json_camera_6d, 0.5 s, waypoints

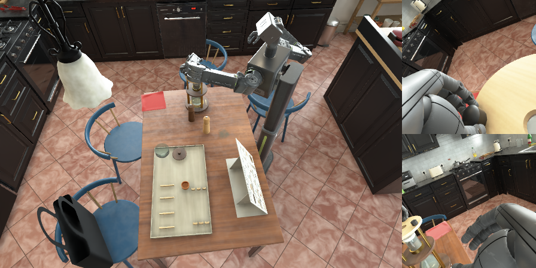R 382 -696 1810, -53 85 1, -79 -50 36, 27, tips 13 20 105, 18 59 106, 3 59 106, -11 60 102, -23 61 92. L -105 -440 1755, 1 60 80, 72 55 -42, 17, tips 14 -25 104, 20 -56 105, 4 -53 104, -9 -34 52, -18 -33 47. Base. Camera 1516, 0 -58 -81
{"right": {"position": [0.382, -0.696, 1.810], "rotation": [-0.313, -0.181, -0.932, -0.786, -0.501, 0.361], "gripper": 0.027, "thumb": [0.013, 0.020, 0.105], "index": [0.018, 0.059, 0.106], "middle": [0.003, 0.059, 0.106], "ring": [-0.011, 0.060, 0.102], "little": [-0.023, 0.061, 0.092]}, "left": {"position": [-0.105, -0.440, 1.755], "rotation": [0.696, -0.581, 0.423, 0.718, 0.554, -0.422], "gripper": 0.017, "thumb": [0.014, -0.025, 0.104], "index": [0.020, -0.056, 0.105], "middle": [0.004, -0.053, 0.104], "ring": [-0.009, -0.034, 0.052], "little": [-0.018, -0.033, 0.047]}, "base": [0.000, 0.000, 0.000]}

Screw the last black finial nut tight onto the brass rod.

{"right": {"position": [0.381, -0.697, 1.810], "rotation": [-0.313, -0.181, -0.932, -0.786, -0.501, 0.362], "gripper": 0.027, "thumb": [0.013, 0.020, 0.105], "index": [0.018, 0.059, 0.106], "middle": [0.003, 0.059, 0.106], "ring": [-0.011, 0.059, 0.102], "little": [-0.023, 0.061, 0.092]}, "left": {"position": [-0.107, -0.441, 1.755], "rotation": [0.942, -0.272, 0.197, 0.336, 0.763, -0.553], "gripper": 0.002, "thumb": [0.013, -0.038, 0.099], "index": [0.019, -0.048, 0.102], "middle": [0.005, -0.049, 0.102], "ring": [-0.008, -0.034, 0.048], "little": [-0.018, -0.034, 0.044]}, "base": [0.000, 0.000, 0.000]}
